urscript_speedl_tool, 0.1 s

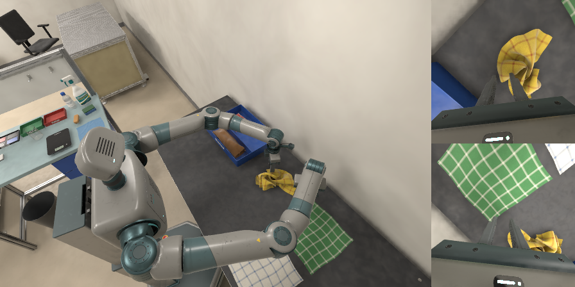R 298 1069 493, 1 100 0, -97 1 25, 35. L 173 1099 698, 0 100 0, 1 0 -100, 37. Base. Camera 1150, -10 77 63, 99 13 0

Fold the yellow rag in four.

speedl(in_tool([0.000, 0.000, 0.000, 0.00, 0.00, 0.00]), a=5) # right
rq_move(185) # right
speedl(in_tool([-0.008, -0.002, 0.064, -0.03, -0.03, 0.00]), a=5) # left
rq_move(185) # left
set_base([0.000, 0.000, 0.00])
